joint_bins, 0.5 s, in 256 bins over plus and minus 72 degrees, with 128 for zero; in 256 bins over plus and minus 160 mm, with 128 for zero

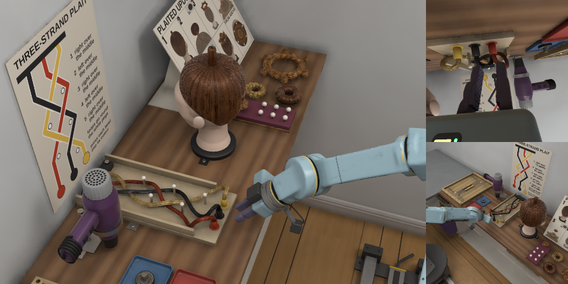R joints 98 68 58 107 -36 19 -59, 438 -395 76, 67 18 -72, -25 97 0, 20. Torso joints 507. Camera 213 360 1056, 26 -67 -69, -94 -35 -1

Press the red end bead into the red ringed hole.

136 105 128 134 131 148 122 143 129
